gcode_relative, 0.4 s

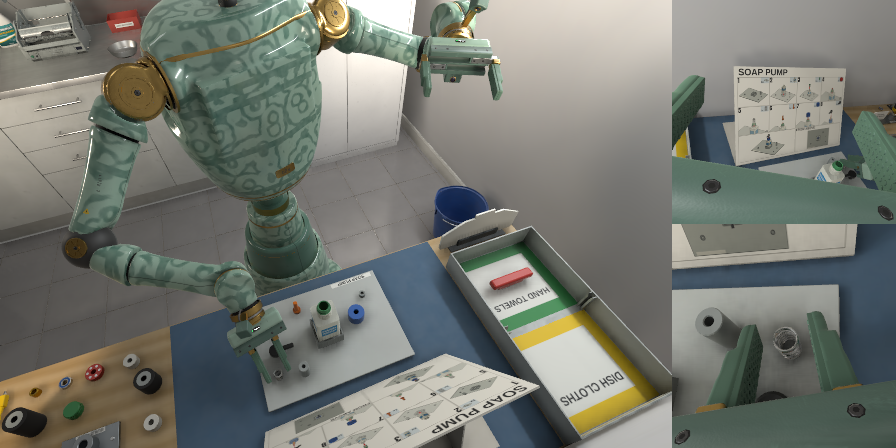R 514 -301 899, 74 -10 -66, -13 -99 0, 35. L 487 196 1335, 70 -70 -15, -70 -71 4, 110. Base. Camera 796 -340 1670, -51 39 -77, 64 77 -3

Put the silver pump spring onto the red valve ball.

T1 G91 G1 X0.4 Y-0.1 Z0.5 A0.0 B0.0 C0.0 S14.6
